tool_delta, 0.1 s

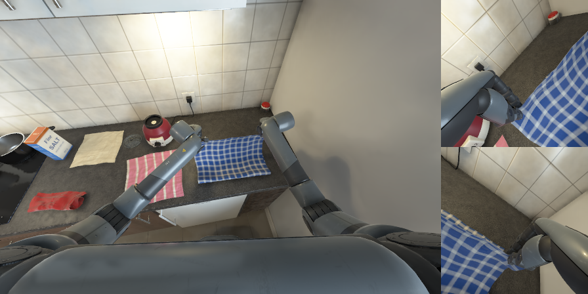R 220 620 519, -1 100 -1, -5 1 100, 0, tips 15 41 124, 24 51 125, 6 51 126, -13 47 121. L -115 616 468, 1 100 1, -10 1 -99, 0, tips 16 -37 124, 24 -52 126, 6 -52 125, -13 -48 121. Base. Head -2 55. Camera 1681, 0 82 57, 100 0 0

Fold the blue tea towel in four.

R500501500500500500500t504524490i499484493m500490495r500500500 L500500500500500500500t503475490i499515494m500507496r500500500 B500500500
